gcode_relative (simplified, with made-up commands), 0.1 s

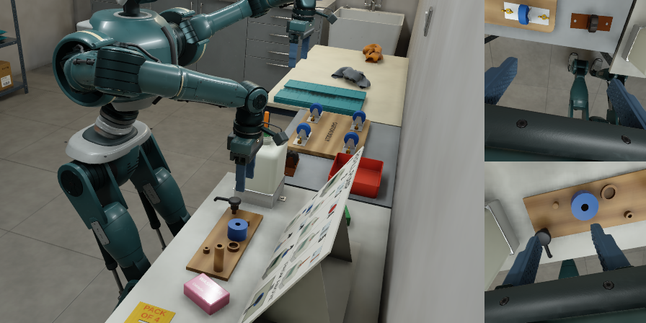R 458 -172 151, 1 0 -100, 9 -100 0, 60. L 418 307 333, 0 0 -100, 0 -100 0, 110. Base. Camera 811 -1091 707, -33 83 -46, 91 40 7

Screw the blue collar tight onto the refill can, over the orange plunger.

T1 G91 G1 X0.8 Y-9.9 Z-17.8
